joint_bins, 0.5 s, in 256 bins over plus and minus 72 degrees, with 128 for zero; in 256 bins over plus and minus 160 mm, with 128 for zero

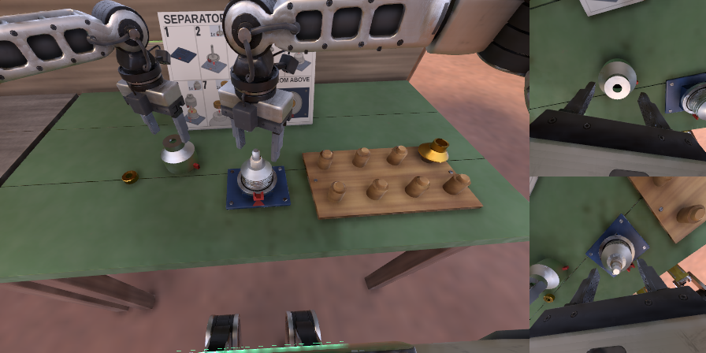R joints 102 15 -98 94 -79 84 -72, 419 -3 134, 0 0 -100, -50 -87 0, 68. L joints 95 39 -97 84 -86 86 21, 512 204 103, 0 0 -100, -40 -92 1, 76. Torso joints 378. Base. Head -3 52. Camera 115 -3 424, 62 -3 -78, -4 -100 0

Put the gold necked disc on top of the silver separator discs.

132 159 126 141 128 131 110 139 128 128 128 128 128 128 128 177 128 128 128 128 128 128
